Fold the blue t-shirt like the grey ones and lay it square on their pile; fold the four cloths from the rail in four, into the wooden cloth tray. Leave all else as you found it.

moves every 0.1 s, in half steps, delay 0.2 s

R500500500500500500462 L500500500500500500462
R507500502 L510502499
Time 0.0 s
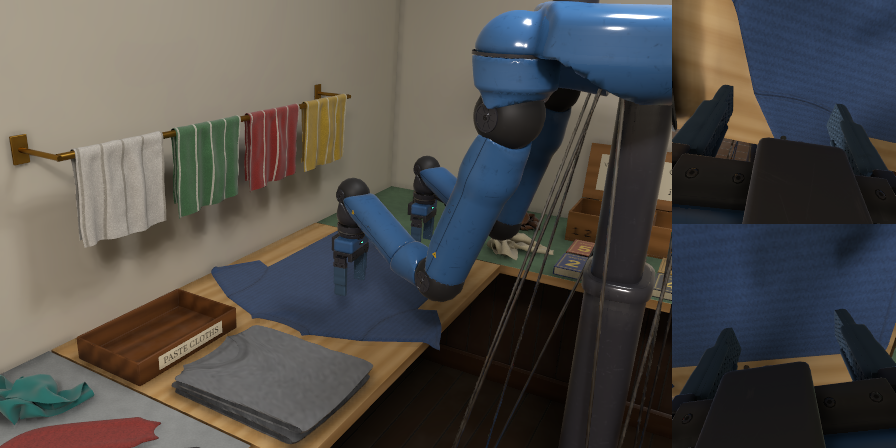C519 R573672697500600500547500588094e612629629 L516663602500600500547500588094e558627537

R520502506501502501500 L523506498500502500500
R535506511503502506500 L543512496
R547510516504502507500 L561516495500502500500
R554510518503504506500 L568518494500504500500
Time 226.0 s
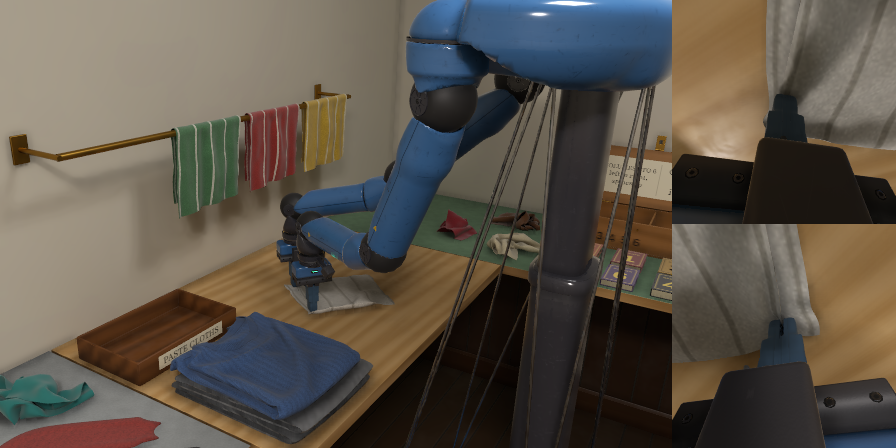C519 R480691662502600501405502468002e549604636 L493692626502600501595498532000e531621557

hold
hold
hold
hold
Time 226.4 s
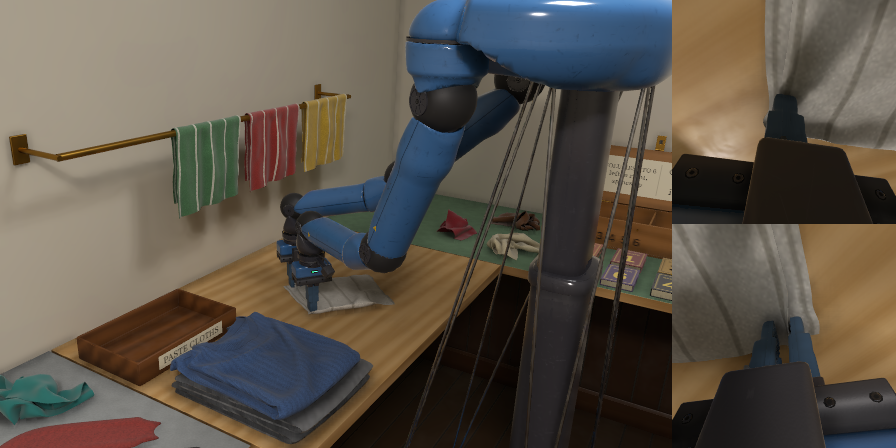C519 R480691662502600501405502468014e549604636 L493692626502600501595498532000e531621557

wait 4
R500500503
hold
hold
R500498500 L500502500
R503486497 L500488500
R504472496 L500468500
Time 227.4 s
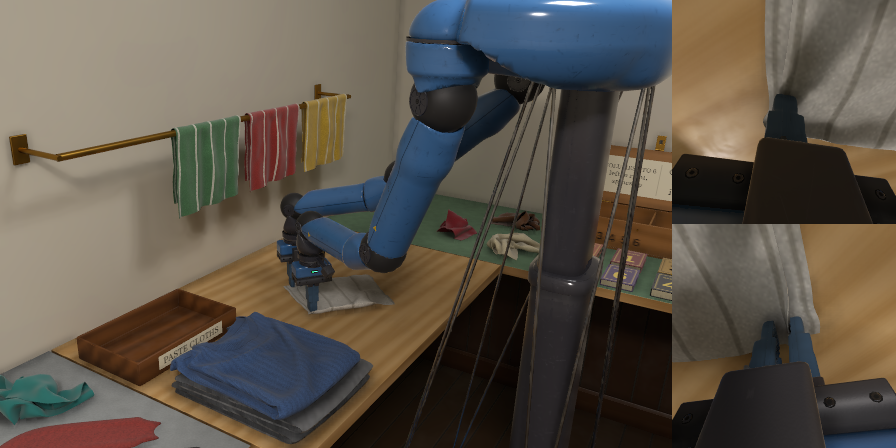C519 R480691662502600501405502468014e549604636 L493692626502600501595498532000e531621557

R503460497500502500500 L500454500500502500500
R503454497499506501500 L501450499500506503500
R510464499500518506500 L502460496500518506500
R520476501501528507500 L502474490500528508500
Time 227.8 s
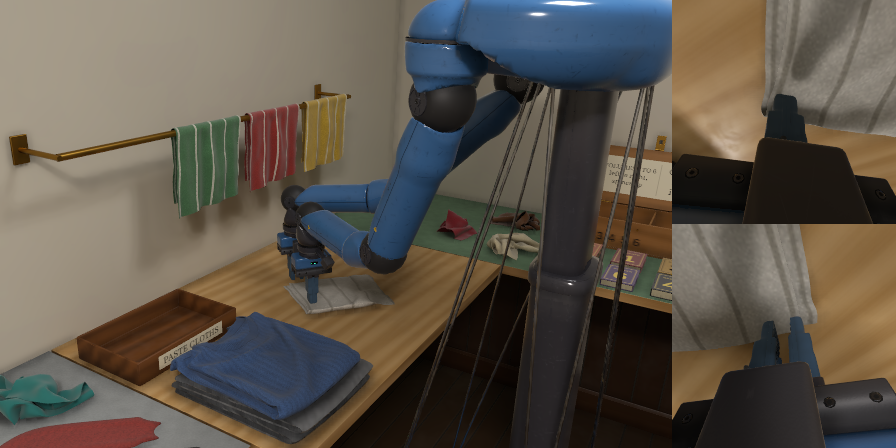C519 R480684662502600501405502469014e552607635 L493684626502600501595498531000e531621556

R534482499500532508500 L503482486501532510500
R545484496500532511500 L505482485501534510500
R555486495501532510500 L508484482500534511500
R563488494501534510500 L509486481500532511500
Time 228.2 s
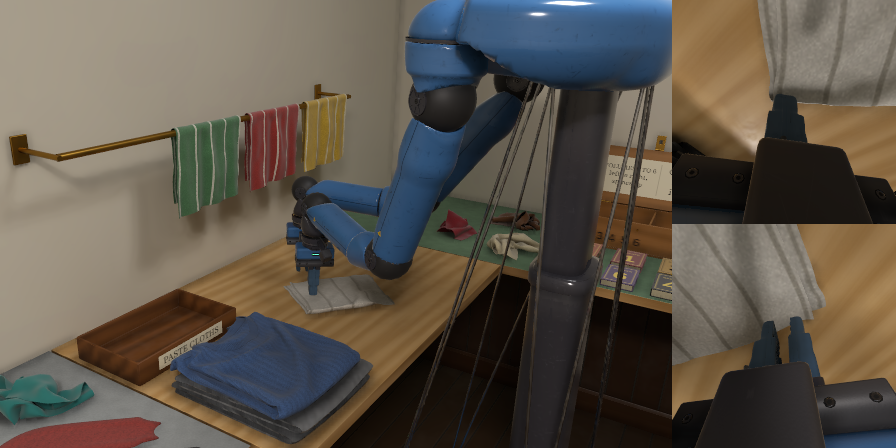C519 R486678661496600501401496489014e561614632 L493678623496600502599504511000e534623553

R570490493501534510500 L508488479501532510500
R571494492500532508500 L508490479501532510500
R568496489500532508500 L506492480500532511500
R564496487501532510500 L505494485498532510500
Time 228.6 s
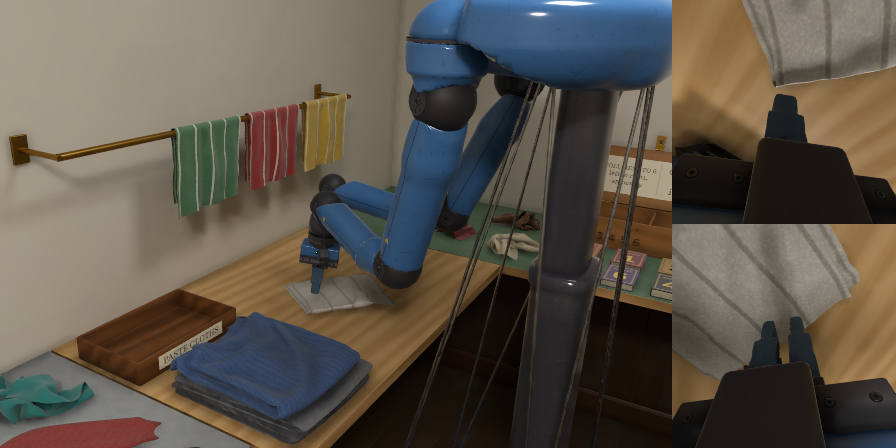C519 R500675660488599504402488514014e578623627 L495675619488599504598512485000e538626547

R559496484501532510500 L503498489500532508500
R553498481501534510500 L503498492502532509500
R546500479504534507500 L503500494505534509500
R543502476505532506500 L503500497507534507500
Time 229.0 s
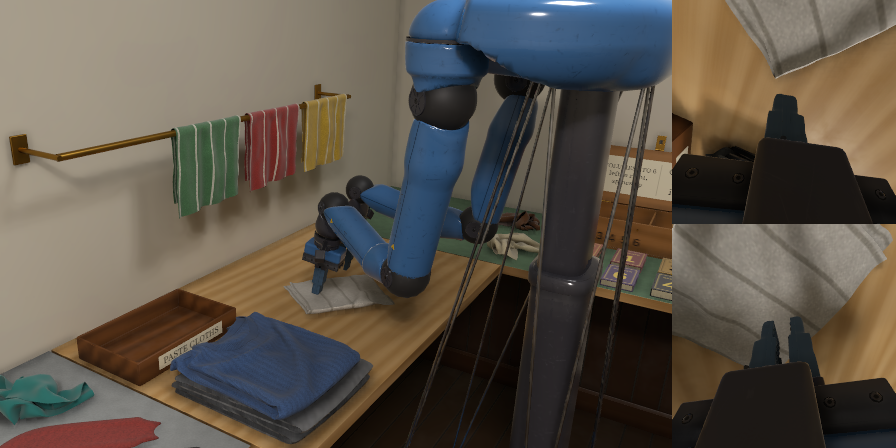C519 R514674657482598508410480538014e595628620 L496674616482598508590519462000e541627541

R541504473505532506500 L500502497505532506500
R538504470507532505500 L500502497505532506500
R537504469506534503500 L501504499507532505500
R537506466506534503500 L503506500507534505500
